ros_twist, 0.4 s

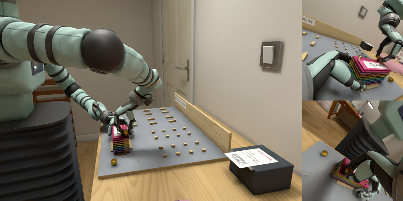R 368 -175 95, 0 -1 -100, -94 34 0, 13, tips 12 24 105, 21 49 106, 5 50 104. L 363 -73 45, -11 -93 -34, -99 11 1, 72, tips 13 3 104, 18 -82 105, 3 -81 105. Base. Camera 271 -861 392, 27 92 -27, 96 -29 -4

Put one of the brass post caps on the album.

right_twist: {linear: {x: 0.000, y: 0.003, z: 0.000}, angular: {x: 0.00, y: 0.00, z: -1.93}}
right_gripper: {position: 0.001}
right_thumb: {thumb_x: 0.000, thumb_y: 0.000, thumb_z: 0.000}
right_index: {index_x: 0.000, index_y: 0.000, index_z: 0.000}
right_middle: {middle_x: 0.000, middle_y: 0.000, middle_z: 0.000}
left_twist: {linear: {x: 0.000, y: -0.001, z: 0.000}, angular: {x: 0.00, y: 0.00, z: 0.00}}
left_gripper: {position: 0.072}
left_thumb: {thumb_x: 0.000, thumb_y: 0.000, thumb_z: 0.000}
left_index: {index_x: 0.000, index_y: 0.000, index_z: 0.000}
left_middle: {middle_x: 0.000, middle_y: 0.000, middle_z: 0.000}
cmd_vel: {linear: {x: 0.000, y: 0.000}, angular: {z: 0.000}}
